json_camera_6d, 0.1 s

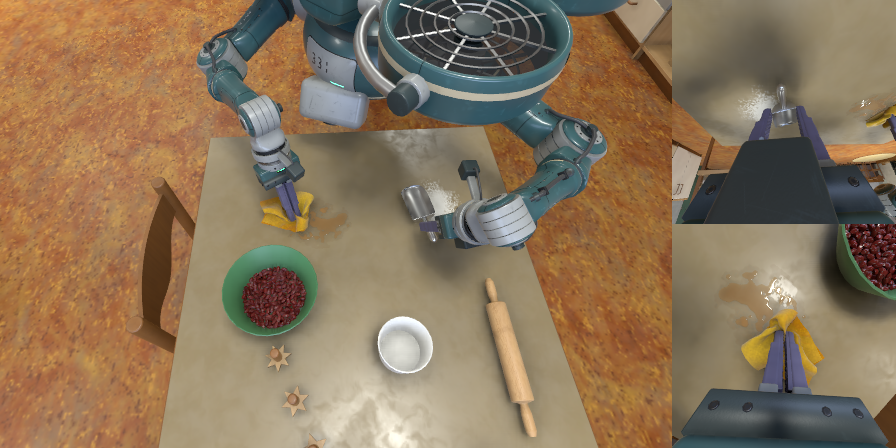R -90 -22 764, 17 70 70, -84 47 -27, 3. L 195 0 696, -12 2 99, -97 21 -12, 36. Camera 1249, 0 -50 -86
{"right": {"position": [-0.090, -0.022, 0.764], "rotation": [0.517, 0.538, -0.666, -0.839, 0.473, -0.269], "gripper": 0.003}, "left": {"position": [0.195, 0.000, 0.696], "rotation": [0.211, 0.977, 0.005, -0.970, 0.210, -0.122], "gripper": 0.036}}

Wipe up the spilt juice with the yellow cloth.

{"right": {"position": [-0.089, -0.011, 0.760], "rotation": [0.516, 0.535, -0.669, -0.839, 0.471, -0.271], "gripper": 0.000}, "left": {"position": [0.195, 0.000, 0.696], "rotation": [0.211, 0.977, 0.005, -0.970, 0.210, -0.122], "gripper": 0.036}}
